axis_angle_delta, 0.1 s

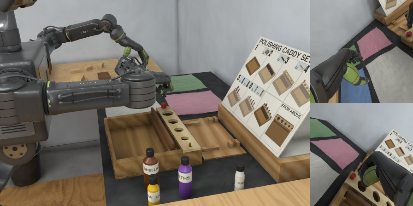R 513 167 128, 30 16 -94, 92 20 33, 0, tips 23 46 82, 17 47 124, 6 43 76, -10 40 67, -22 39 61. L 440 407 189, -1 0 -100, -100 0 1, 65, tips 15 -7 124, 21 -87 125, 4 -87 125, -13 -87 122, -28 -90 109. Base. Camera 244 -988 591, 18 91 -39, 98 -21 -5

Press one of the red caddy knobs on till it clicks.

right position: -0.2 0.1 -0.3; thumb: -0.3 -0.2 -0.2; index: 0.0 -0.2 0.0; middle: 0.0 0.0 -0.2; ring: 0.0 0.0 0.0; little: 0.1 0.0 0.0
left position: 0.0 0.0 0.0; rotation: 0.74 -0.67 0.00 0.1; gripper: 6.5; thumb: 0.0 0.0 0.0; index: 0.0 0.0 0.0; middle: 0.0 0.0 0.0; ring: 0.0 0.0 0.0; little: 0.0 0.0 0.0
base: 0.0 0.0 0.0
